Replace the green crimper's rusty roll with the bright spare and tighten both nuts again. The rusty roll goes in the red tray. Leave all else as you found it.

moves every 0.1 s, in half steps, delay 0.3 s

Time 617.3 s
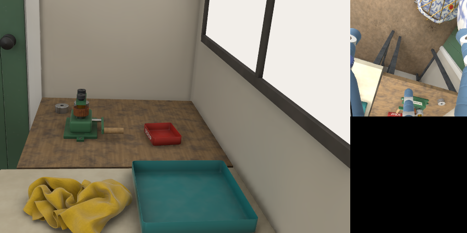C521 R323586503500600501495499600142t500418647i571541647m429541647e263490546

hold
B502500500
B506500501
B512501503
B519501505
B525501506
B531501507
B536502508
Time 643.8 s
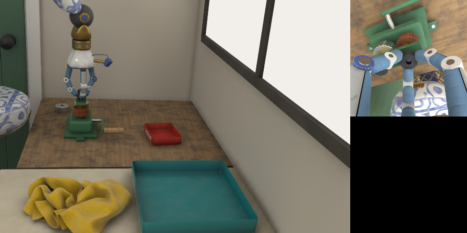C521 R430610578500600499446499416023t500481646i516510646m482509646e374495552

R500498498500376500500e514516453
R500498500498376500500
R500498498500378500500e518524446
R500500500500376502500
R500500498500376502500e523534438
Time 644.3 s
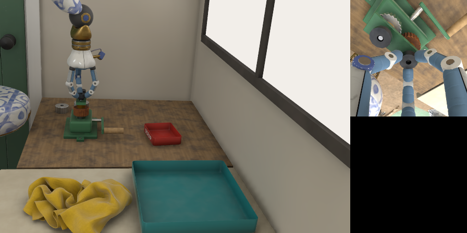C521 R430610578500600500542500409022t500481646i516510646m482509646e376497543

R500498500498376500500e526540437
R500498500500376500500
R500500500500378500500
R500500500500378500500e527550445
R500500500498376500500
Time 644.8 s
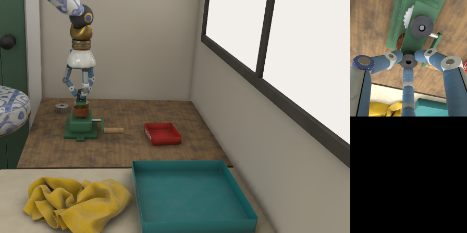C521 R430610578500600500599500510022t500481646i516510646m483509646e382505528

R500500500498376500500e530558453
R500500500498376500500
R500500500500376502500i484488490m518492491
R500500500500376502500e526556467
R498500500500378500500
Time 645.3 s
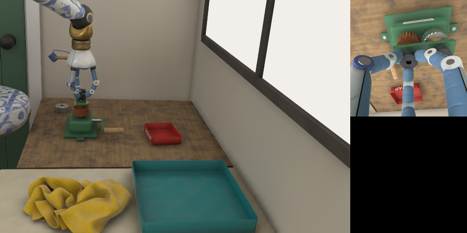C521 R430610578500600500534500594022t500481646i516510646m483509646e389518514

R498500500500376500500e525556477
R498500500498376500500
R498500500498384500500e522552484
R498500500500426500500
R500500500500470500500
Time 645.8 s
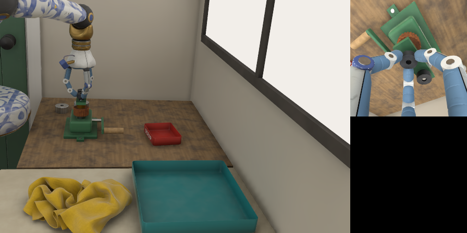C521 R430610578500600500431500572022t500481646i516509646m483510646e395533506

hold
hold
hold
hold
R498502500
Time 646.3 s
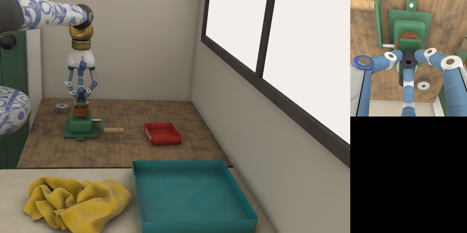C521 R430610578500600500403500524022t500481646i516509646m483510646e398540503

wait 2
R498500498t500510496i487492494m513494494
R498496498500508500500t500503499i496497498m505498498
R498494500500550500500t500499500i501500500m499500500
R498494500500596500500i501501500m499501500
R500494498500620500500t500499500i501501500m499501500e478448518
R500494500502624500500t500499499i502502499m498501499
R500496500502624500500t500497500i503502500m497501500
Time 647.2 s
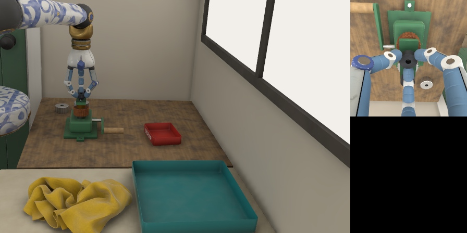C521 R430610578500600500407500537025t500479647i518509646m482510646e397538504

R500496500500624500500m497501500e474444529
R500498500500624500500t500498500i502502500m498501500
R502500500502624500500i502501500m499501500
R500498500502624500500t500499500i502501500e471446541
R500498500500624500500t500499500
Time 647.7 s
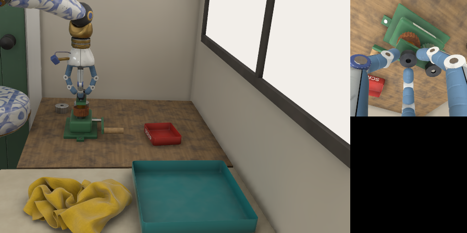C521 R429609578500600500491500600032t500476646i520511646m479512646e391523510

R500498500500624500500e472450549
R500498500500622498500
R500500500502622498500e471458555
R500500500502624500500
R500498500502624500500e475466559
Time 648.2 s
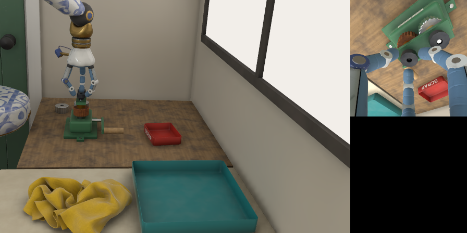C521 R430609578500600499586501550035t500475646i523512646m478513646e384509522

R500498500500624500500
R500500500500624500500e479476556
R500500500500624498500
R500498500500622498500e485484545
R500498500500622500500
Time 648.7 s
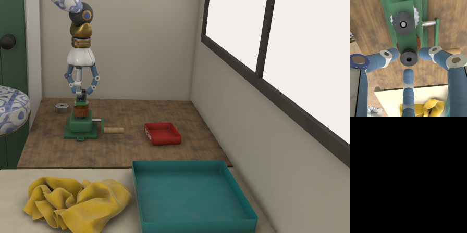C521 R429609578500600500583500445035t500475646i523512646m478513646e377499538

R500502500502624500500
R500506500502624498500t500502500i498499500m502499500
R500506500500624500500t500504500i496498500m504498500e498498520
R500506500500614500500t500504500
R500506500500572500500t500504500i496498500m504498500
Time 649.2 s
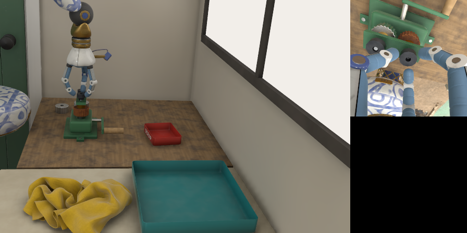C521 R430609578500600500486500401035t500475646i523512646m478513646e373495550

R500502500500528500500t500504500i496498500m504498500
R500500500500506500500t500504500i496498500m504498500
R500500500500492500500t500502499i497499499m503498499
R498500500500450500500t500507497i491495495m510494495
R500500500500406500500t500512494i484491491m516490491e506504481
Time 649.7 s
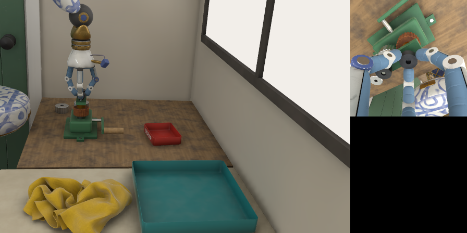C521 R430610578500600500421500439026t500479647i519510647m482510647e373495553

R500500500498384500500t500514493i483490490m517491490
R500500500498380500500i484490491e510506469
R498498500500378500500t500513494
R498498500500378500500
R498500500500380500500e513514457
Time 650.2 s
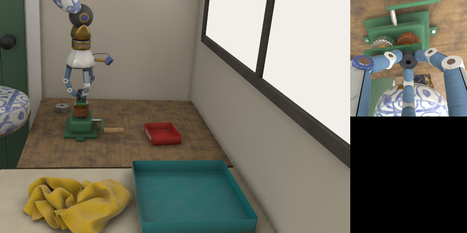C521 R430610578500600500464500407022t500481646i516510646m483509646e374495551

R498500500498380502500
R500498498500378502500e518524446
R500500500500380500500e521528442
R498500498500380500500
R498500498498380500500e525536439
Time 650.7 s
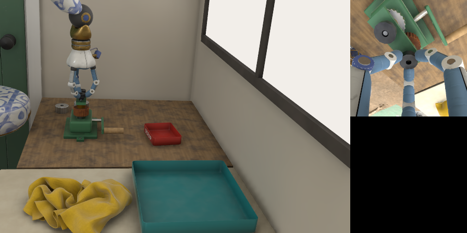C521 R430610578500600500566500425022t500481646i517510646m484510646e377498541

R500500500498380500500
R500500498500380502500
R500500500500378502500e529552445
R498500500500380500500
R498500500500380500500e528554453
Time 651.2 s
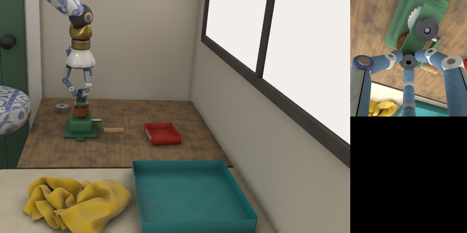C521 R430610578500600500597500524022t500481646i517510646m484510646e383507525

R500500500498380500500
R500500500498380500500e528556463
R500500500498380500500
R500498500500380500500e524556469
R498498500500380500500
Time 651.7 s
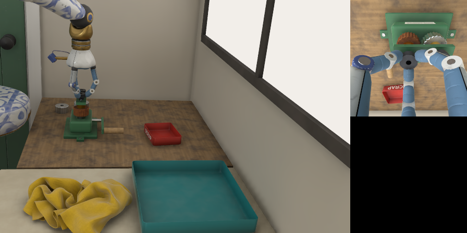C521 R430610578500600500533500594022t500482646i517510646m483510646e390520513

R498496500500380500500e521552478
R500496500498378500500
R500496500498380500500e522550486
R500494502500388500500
R500494500500426500500
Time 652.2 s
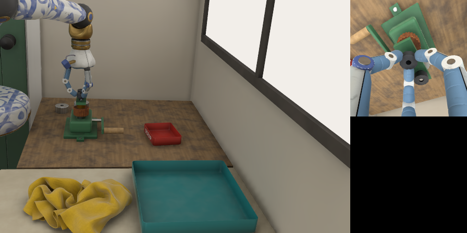C521 R430609578500600501424500565022t500481646i517510646m484510646e396534505

R498494500
hold
hold
R500498500
hold
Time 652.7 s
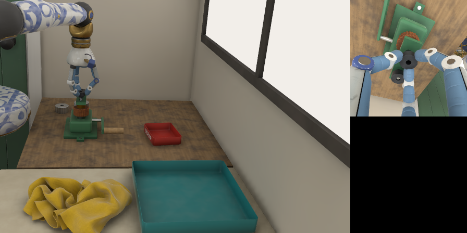C521 R430608578500600500400500495022t500481646i517509646m484510646e399543502

hold
R500492500
R499484506500506500500m516489491
R497474530500544500500e509470525
R495470558500584500500e516446552
R492480584500604500500e523432577
R491494598500608500500
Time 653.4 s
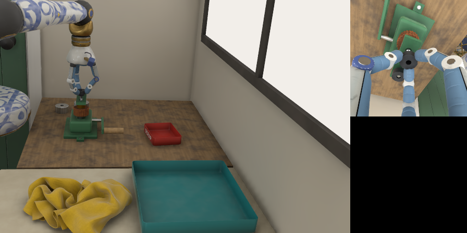C521 R430606578500600500400500497022t500481646i517509646m484510646e399541503

R492510604502610500500
R492520604502610500500e526450604
R492532600502610500500e524464605
R493544596502610500500e522474605
R492558588502610498500e520486603
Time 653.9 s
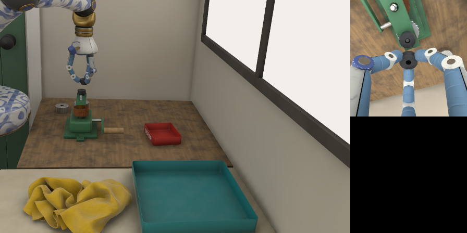C521 R428604599500600499433501574022t500481646i517509646m484510646e404525523

R493570578502610498500e519496597
R495582562502610498500e518506589
R497588544502608500500e517512579
R497586526502608500500e512512566
R498576514502602498500e508510553
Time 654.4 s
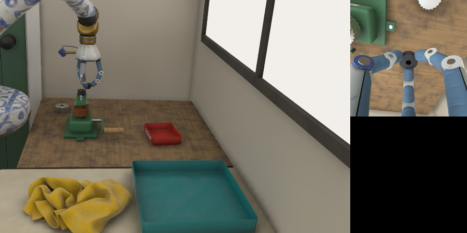C521 R426617623500600499526501597022t500481646i517510646m484510646e411520551

R500560504502566498500
R500544500502526498500
R500532498
R498522498
R498512498
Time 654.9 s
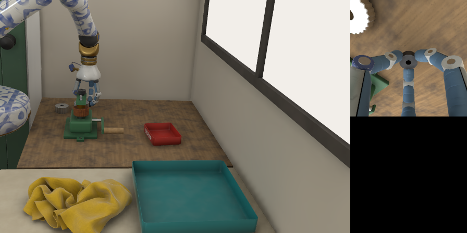C521 R425637630500600500590500543022t500481646i517509646m484510646e414523568

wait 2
Rt500506497i492495496m508495496
Rt500500501i499500500m501500500
Rt500499500i501500500m499500500
Rt500498500i501500500m499500500
Rt500498499i502501500m499501500
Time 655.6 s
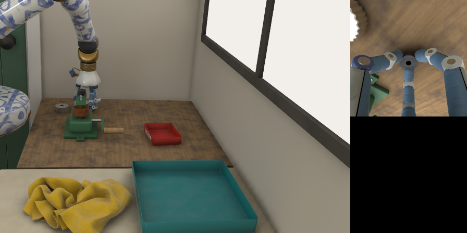C521 R425641630500600500591499541022t500481646i517510646m483510646e415525569

R500500500t500498500i502501500m498501500
Rt500498500i503502500m497502500
Rt500498500
Rt500497500
Rm499500500
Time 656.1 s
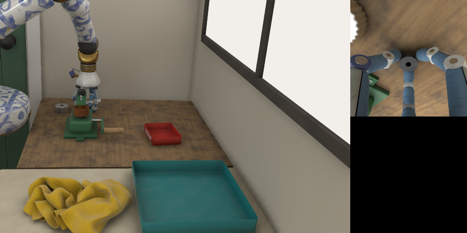C521 R425642630500600500591500541029t500478646i520511646m481512646e415525569

R500488500t500498501
R500468500i501501501
R500448498500524500500t500497500i503502500m497501500
R500438496500566500500t500498500e465458490
R499430492500596502500i502501500
R500422482502606502500
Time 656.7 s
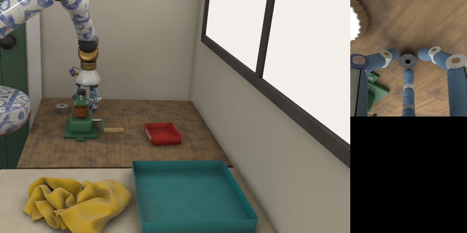C521 R425639630500600500591500542035t500474647i522512646m478513646e414523568

R501418470502608500500
R501420458500608500500e424438481
R502428448500608502500e424446479
R503438436500610502500e421452483
R504450428500608502500e419458487
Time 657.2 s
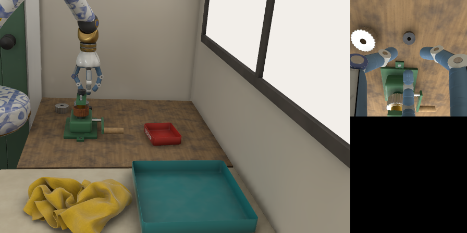C521 R425620626500600501593500464040t500472646i524514646m476514646e400509566

R505460422500608500500e425466491
R506474416500608500500
R504486414500608502500
R503500422500608502500
R503514438498608502500
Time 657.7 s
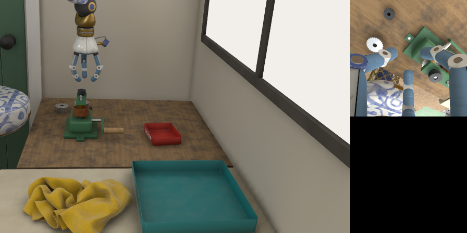C521 R426606611500600501531501405040t500472646i524514646m476514646e379496561

R503528458498584500500t500505500i496498500m504498500
R502542482498542500500
R500538496t500505500i496498500m504498500
R500520502500500500500t500505500i496498500m504498500
Rt500505500i496498500m504498500
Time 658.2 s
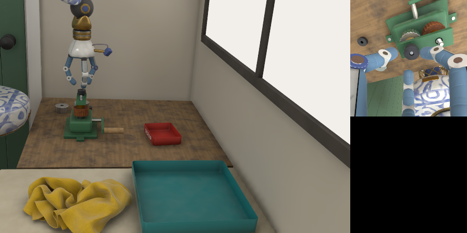C521 R427605592500600500439500421040t500472647i524514646m476514646e371493561

Rt500505500i496498500m504498500
Rt500499500i496497500m504498500
Rt500502499i499499499m501500499
Rt500507497i492495496m507496496
Rt500513494i486492492m513492493
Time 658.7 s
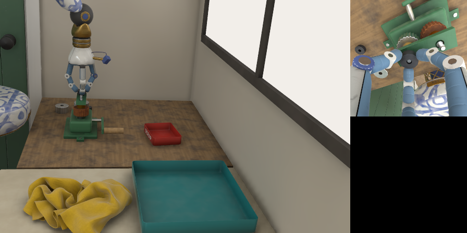C521 R427611591500600500431500428025t500480647i518511647m482510647e374495561

Rt500516493i482490490m517490491
R500500498500474500500t500514493
R500500498500426500500e506502485
R500500498498390500500i484489491m517492492
R500500498498376500500m517493491
R500500500500376500500e509504477
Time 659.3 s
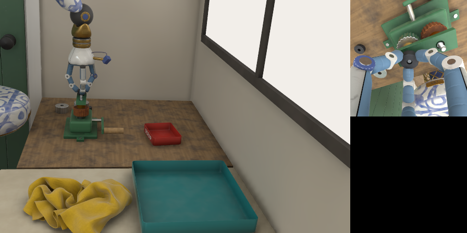C521 R427611591500600500432500427022t500482646i517510646m484509646e374495561

R500500498500376500500
R500500498500376500500e514508469
R500500500498374500500i485488491m518494491
R502500498500376500500
R502500500500376500500e521514460
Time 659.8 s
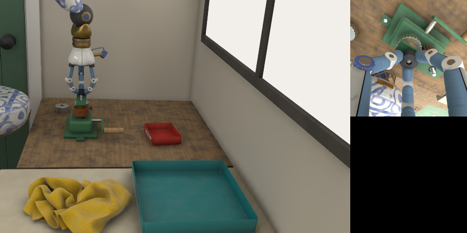C521 R427611591500600500535500406022t500482646i516510646m483508646e377496555

R502500500500376500500
R502500500498376500500e526522451
R500500500498376500500
R500500500500376500500
R500500500500376500500e535538444
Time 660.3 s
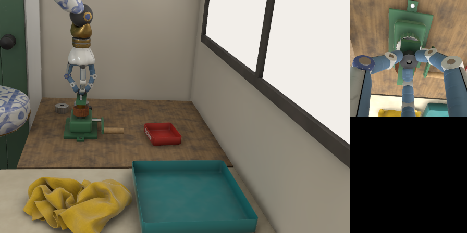C521 R427611591500600500600500491022t500481646i517510646m483508646e381499546

R500500500498376500500
R500502500498376500500
R498502502500376500500e536550450
R498500500500376502500
R498502500498376502500e538558454
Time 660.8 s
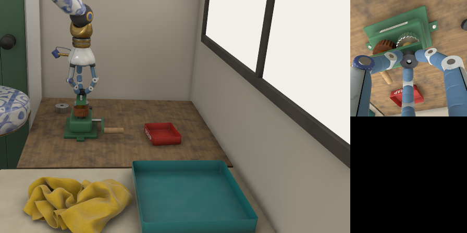C521 R427611591500600500551500586022t500482646i517510646m484509646e389507532

R498502500498376500500
R498502500500376500500
R496502500500376500500t500513494m518494491e528554471
R496502500498376500500
R496502498498402500500e522544482
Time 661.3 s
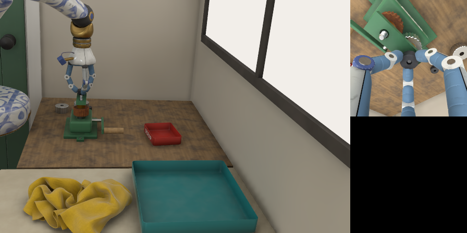C521 R428611591500600500445500583022t500482646i517510646m483509646e398521520

R496502498498450500500
hold
Ri485487491m518495491
hold
R498500498t500507497i492494496m509497496
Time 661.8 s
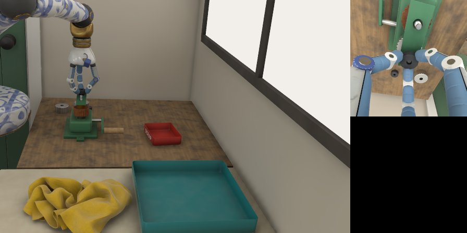C521 R427611591501600500400501510022t500482646i517510646m483509646e403532515

R498498498t500501500i499500500m500499500
R498496498500528502500t500499500i500501500m499500500
R498496498500576502500t500499500i501501500m499501500
R498494498500610500500t500498499i502501499m499501499e474450519
R498494500500622500500t500498499m498501499
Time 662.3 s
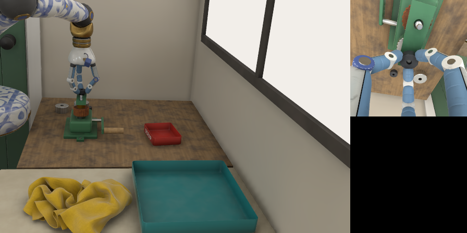C521 R427611591501600500400501509023t500481646i517510646m483509646e403532515

R500496500502624500500t500497500i503502500m497501500
R500498500502626500500i502501500e466446534
R498498500500624500500t500498500
R500498500500622500500t500498500i501501500m499501500
R500498500502624500500e464452546
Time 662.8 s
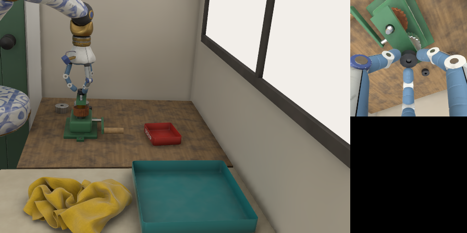C521 R427610591500600500446500584030t500477646i520512646m479511646e397520520

R500498500502624500500i501500501
R500500500502622500500i501500501m500501501
R500500500500624500500e468462553
R500498500500624500500t500499500
R500498500502624500500
